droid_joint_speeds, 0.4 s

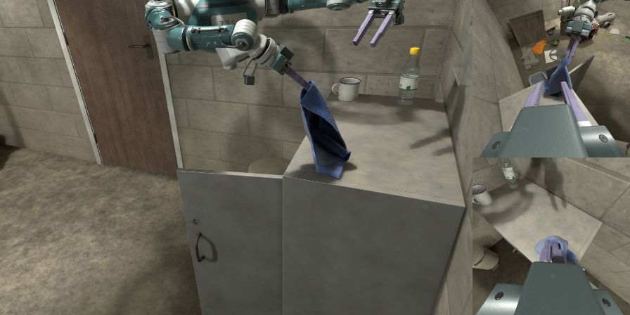R joints 82 11 -82 62 108 -52 -39, 448 101 1130, 13 73 -67, 99 -17 0, 3. L joints 92 54 -71 46 127 -91 -71, 452 274 1229, 29 -73 -62, -93 -37 0, 40. Torso joints 685. Camera 1237 -397 1435, -82 29 -49, 36 93 -7

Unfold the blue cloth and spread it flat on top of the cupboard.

[-0.03, 0.00, 0.02, -0.01, -0.02, 0.00, -0.01, 1.00, -0.04, 0.00, 0.04, 0.01, -0.02, 0.01, -0.01, 0.50, 0.009]
